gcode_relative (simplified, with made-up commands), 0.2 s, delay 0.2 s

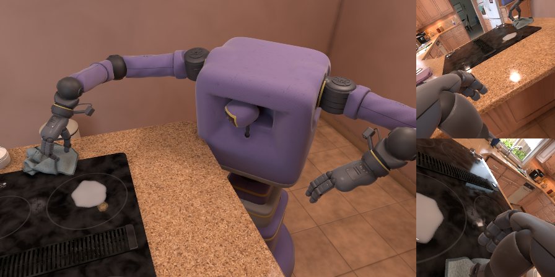R 583 -475 88, 1 0 -100, 100 -8 1, 29, tips 17 18 105, 26 62 106, 7 62 106. L 460 304 167, -18 -19 -97, -71 70 0, 83, tips 17 11 104, 26 -92 107, 7 -92 107. Camera 1125 265 732, -74 -33 -58, -43 90 3

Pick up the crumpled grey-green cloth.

T1 G91 G1 X-1.0 Y0.7 Z-19.7 A0.0 B0.0 C0.0 S29.6
